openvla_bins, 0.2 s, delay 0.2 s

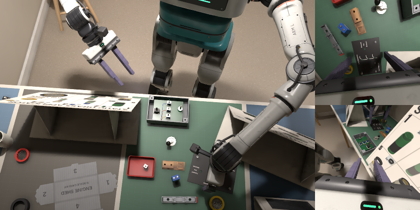R -121 -105 1008, 53 68 50, -65 71 -28, 50. L 188 234 967, 0 37 93, 28 -89 35, 128. Base. Camera 1023, 0 -37 -93

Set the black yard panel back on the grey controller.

128 128 128 128 128 128 100 129 130 135 128 128 128 255 128 128 128
